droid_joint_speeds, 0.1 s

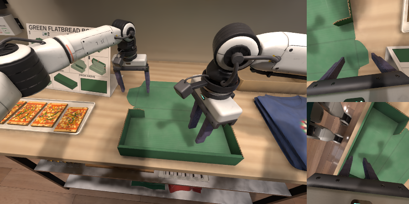R joints 100 34 -91 114 -81 90 -28, 388 -102 102, 1 1 -100, 95 32 1, 40. L joints 91 13 -93 46 -87 84 -147, 635 134 47, 6 -5 -100, 0 100 -5, 108. Torso joints 335. Base. Head 5 45. Camera 152 7 456, 70 6 -71, 9 -100 0

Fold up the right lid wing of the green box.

[-0.11, 0.35, 0.07, -0.57, -0.16, 0.06, -2.26, 0.37, -0.02, 0.01, 0.00, -0.01, -0.01, -0.01, -0.01, 0.16, 0.000, 0.000, 0.000, 0.00, 0.00, 0.00]
